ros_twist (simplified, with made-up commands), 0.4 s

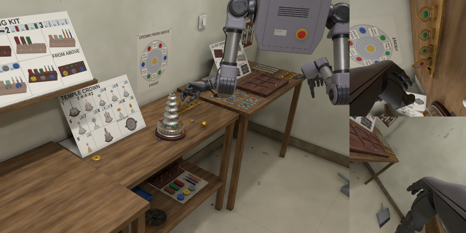R 308 -283 188, 12 -38 -92, 92 -30 25, 96, tips 15 -12 123, 26 105 124, 5 106 125, -16 106 122, -40 102 103. L 149 444 114, -72 50 -48, -56 -83 -2, 19, tips 15 -30 125, 22 -64 126, 5 -63 125, -11 -40 66, -27 -38 59. Base. Camera -1585 289 888, 89 11 -45, 15 -99 5

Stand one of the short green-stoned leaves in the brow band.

right_twist: {linear: {x: 0.000, y: 0.000, z: 0.000}, angular: {x: 0.00, y: 0.00, z: 0.00}}
right_gripper: {position: 0.096}
right_thumb: {thumb_x: 0.000, thumb_y: 0.000, thumb_z: 0.000}
right_index: {index_x: 0.000, index_y: 0.000, index_z: 0.000}
right_middle: {middle_x: 0.000, middle_y: 0.000, middle_z: 0.000}
right_ring: {ring_x: 0.000, ring_y: 0.000, ring_z: 0.000}
right_little: {little_x: 0.000, little_y: 0.000, little_z: 0.000}
left_twist: {linear: {x: 0.195, y: 0.031, z: -0.048}, angular: {x: -0.05, y: -0.09, z: 0.03}}
left_gripper: {position: 0.019}
left_thumb: {thumb_x: 0.000, thumb_y: 0.000, thumb_z: 0.000}
left_index: {index_x: 0.000, index_y: 0.000, index_z: 0.000}
left_middle: {middle_x: 0.000, middle_y: 0.000, middle_z: 0.000}
left_ring: {ring_x: 0.000, ring_y: 0.000, ring_z: 0.000}
left_little: {little_x: 0.000, little_y: 0.000, little_z: 0.000}
cmd_vel: {linear: {x: 0.000, y: 0.000}, angular: {z: 0.000}}
